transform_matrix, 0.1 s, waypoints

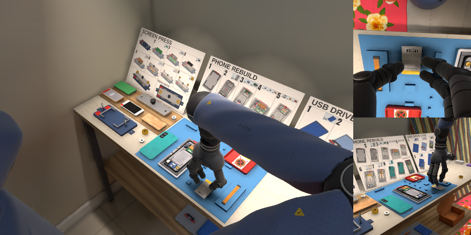R 616 -113 53, 0 0 -100, -4 100 0, 32, tips 0 -28 177, 15 27 178, -15 27 178. Camera 146 -472 860, 51 55 -66, 72 -69 -1
matrix: -0.999 -0.044 -0.003 0.616 -0.044 0.999 0.003 -0.113 0.003 0.003 -1.000 0.053; gripper: 0.032; thumb: 0.000 -0.028 0.177; index: 0.015 0.027 0.178; middle: -0.015 0.027 0.178

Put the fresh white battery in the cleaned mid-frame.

matrix: -0.999 -0.036 0.003 0.613 -0.036 0.999 0.002 -0.112 -0.003 0.001 -1.000 0.039; gripper: 0.020; thumb: 0.000 -0.018 0.174; index: 0.015 0.020 0.176; middle: -0.015 0.020 0.176
